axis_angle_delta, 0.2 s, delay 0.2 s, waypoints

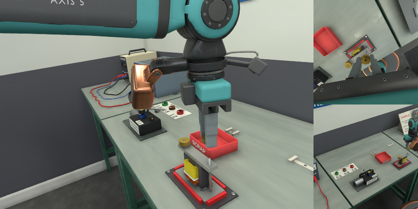R 418 -193 149, 1 1 -100, -61 -79 -1, 26. Camera 129 -408 357, 58 74 -34, 75 -65 -12

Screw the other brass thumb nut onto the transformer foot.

position: -0.2 -0.3 -0.3; rotation: -0.70 0.62 -0.35 0.3; gripper: 0.0
